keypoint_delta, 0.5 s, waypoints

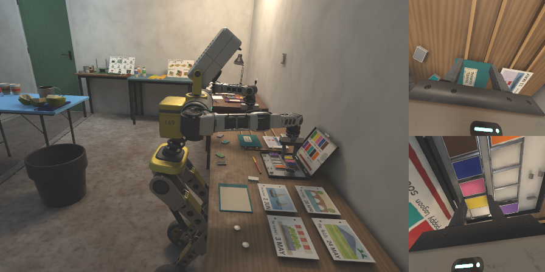R 474 572 1149, 0 100 0, -100 0 5, 46. L 305 499 1483, 1 100 0, 100 -1 -5, 60. Base. Camera 596, 2 38 93, 100 -4 0

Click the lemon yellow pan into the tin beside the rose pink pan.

R500519501490499499510499498 L500500500500500500500500500
